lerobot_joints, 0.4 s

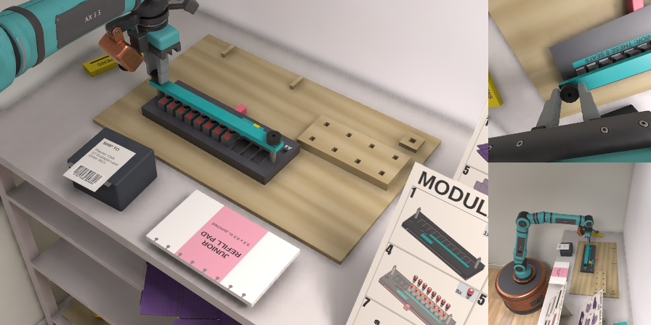R joints -5 14 87 0 79 -162, 796 58 923, 0 0 -100, -24 -97 0, 28. Camera -61 -721 1820, 59 39 -71, 55 -84 -1
{"j1.pos": -4.5, "j2.pos": 13.8, "j3.pos": 86.7, "j4.pos": 0.1, "j5.pos": 79.2, "j6.pos": -161.8, "grip.pos": 25}

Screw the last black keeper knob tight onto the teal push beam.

{"j1.pos": -4.5, "j2.pos": 13.8, "j3.pos": 86.7, "j4.pos": 0.0, "j5.pos": 79.2, "j6.pos": -120.7, "grip.pos": 23}
